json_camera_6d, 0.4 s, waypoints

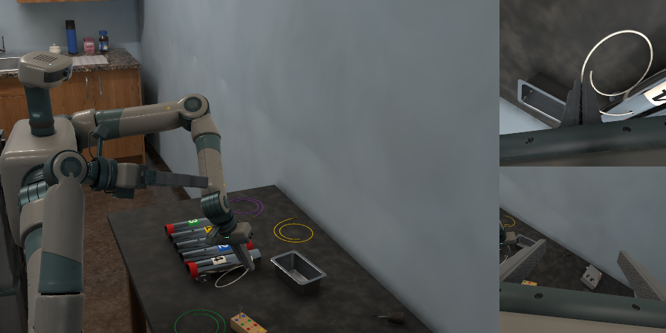R -136 33 1186, 83 10 54, 55 -2 -84, 128. L -1 318 1748, 40 78 48, -86 13 50, 1. Base. Camera 1085, 2 -92 -40
{"right": {"position": [-0.136, 0.033, 1.186], "rotation": [0.072, -0.995, 0.069, 0.547, -0.018, -0.837], "gripper": 0.128}, "left": {"position": [-0.001, 0.318, 1.748], "rotation": [-0.327, 0.608, -0.724, -0.858, 0.131, 0.497], "gripper": 0.001}, "base": [0.000, 0.000, 0.000]}

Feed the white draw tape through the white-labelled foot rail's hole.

{"right": {"position": [-0.136, 0.033, 1.187], "rotation": [0.071, -0.995, 0.071, 0.547, -0.020, -0.837], "gripper": 0.128}, "left": {"position": [-0.005, 0.302, 1.771], "rotation": [-0.131, 0.437, -0.890, -0.939, 0.235, 0.253], "gripper": 0.000}, "base": [0.000, 0.000, 0.000]}
